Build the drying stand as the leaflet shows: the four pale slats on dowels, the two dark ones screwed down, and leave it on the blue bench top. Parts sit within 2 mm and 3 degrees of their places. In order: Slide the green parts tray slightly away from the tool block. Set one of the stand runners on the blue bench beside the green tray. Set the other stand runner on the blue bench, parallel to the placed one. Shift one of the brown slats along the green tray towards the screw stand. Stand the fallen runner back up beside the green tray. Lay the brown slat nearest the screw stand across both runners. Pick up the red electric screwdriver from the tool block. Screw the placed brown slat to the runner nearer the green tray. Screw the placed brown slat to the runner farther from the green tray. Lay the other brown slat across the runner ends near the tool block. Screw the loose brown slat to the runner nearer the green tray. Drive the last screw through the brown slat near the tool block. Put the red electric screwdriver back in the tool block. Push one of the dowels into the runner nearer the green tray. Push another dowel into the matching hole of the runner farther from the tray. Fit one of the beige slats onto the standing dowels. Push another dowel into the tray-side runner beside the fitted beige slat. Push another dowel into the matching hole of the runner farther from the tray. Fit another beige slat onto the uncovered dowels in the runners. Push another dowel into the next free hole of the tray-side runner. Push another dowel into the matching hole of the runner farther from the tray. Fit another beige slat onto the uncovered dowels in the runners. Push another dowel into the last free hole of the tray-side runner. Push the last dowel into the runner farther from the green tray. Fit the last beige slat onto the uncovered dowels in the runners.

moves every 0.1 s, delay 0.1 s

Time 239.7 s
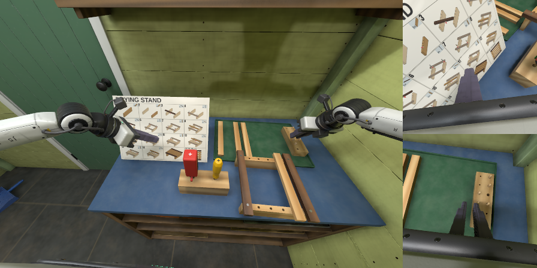C545 R616618366505588548599500489016e622540263 L454604345546577544569500428000e369542263 E505545

R514516524
R508513512
hold
hold
hold
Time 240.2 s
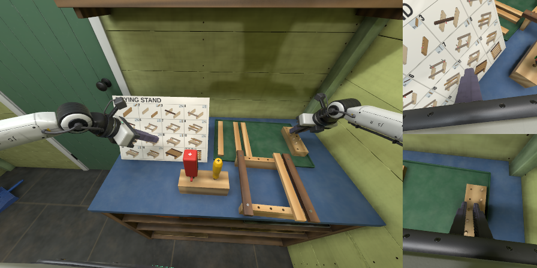C545 R621623374505587549599500489016e618544269 L454604345546577544569500428000e369542263 E505545

R501510500500501499500
R500517500
R499513500
R500504500
hold
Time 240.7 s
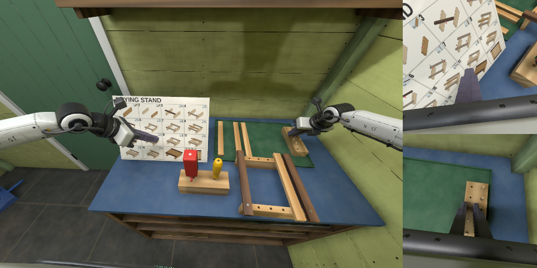C545 R621628374507587549599499488016e617546269 L454604345546577544569500428000e369542263 E505545

hold
R500500500500500500484
hold
hold
hold
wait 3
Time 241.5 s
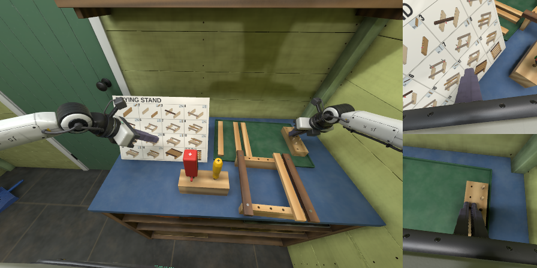C545 R621628374507587549599499488006e617546269 L454604345546577544569500428000e369542263 E505545

hold
R500493500
R500486500
R500484500
R499483500
R495480496500498500500
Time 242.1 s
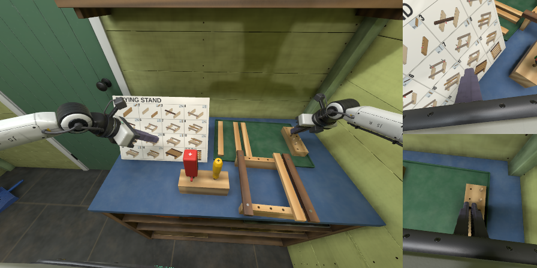C545 R621622374507587549599499488006e618543268 L454604345546577544569500428000e369542263 E505545

R489478490500496500500
R478480480500495500500
R467485471500495501500
R462490467500495501500
R460493465499495500500e511490481
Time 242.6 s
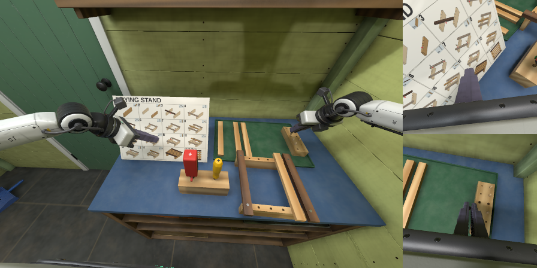C545 R607612362502586551600500496006e626538258 L454604345546577544569500428000e369542263 E505545

R460494465499495500500
R460494465499495501500
R460494465499495501500
R460495465499494501500
R460499466500494501500
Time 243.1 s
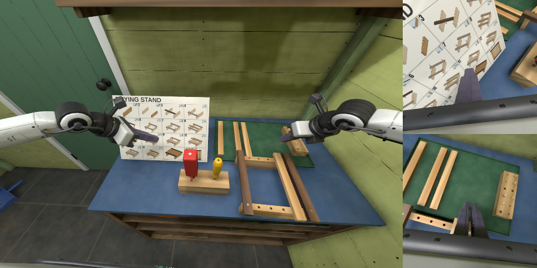C545 R588608345498586550600500505006e629535251 L454604345546577544569500428000e369542263 E505545

R462506468500495500500
R474520478499495500500e498504504
R487530490499496501500e498506505
R496523497
hold
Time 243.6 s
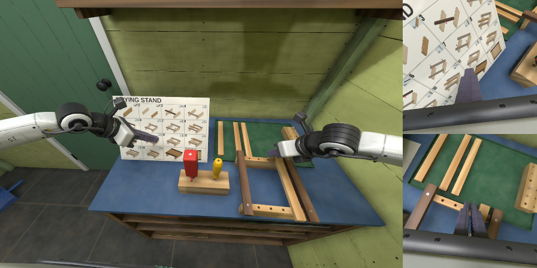C545 R574617333493587549599500513006e630537250 L454605345546577544569500428000e369542263 E505545

hold
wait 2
R500500500
R500501500
R501503500
R501506500
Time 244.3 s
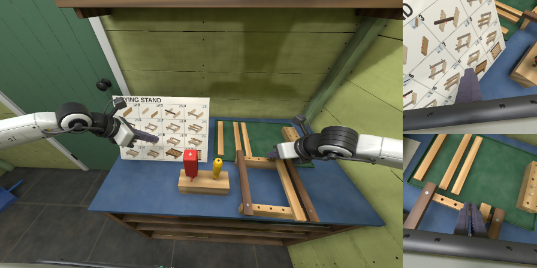C545 R574618333493587550599501513006e630538250 L454604345546577544569500428000e369542263 E505545

R500507500
R500509500
R500512500
R501512500
hold
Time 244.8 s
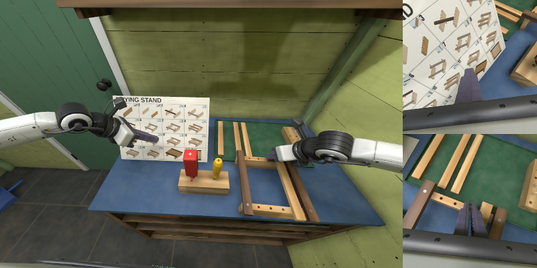C545 R574621334493586550599500513006e630539251 L454604345546577544569500428000e370542263 E505545

hold
hold
hold
R501505500499500499510
R501501500499500499509
hold
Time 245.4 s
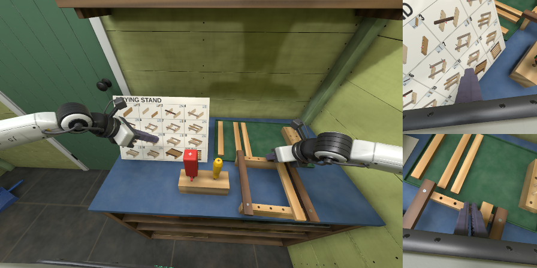C545 R574622334493586550599500513006e630540250 L454604345546577544569500428000e370542263 E505545

R501500500499500500500
hold
hold
R500496500
R500493500499500500500
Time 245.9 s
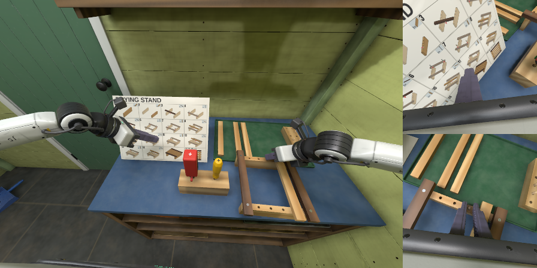C545 R574621333493587549599500513015e630539250 L454604345546577544569500428000e369542263 E505545

R500493501492500499500
R499495503486500498500
R498497502489500498500
hold
hold
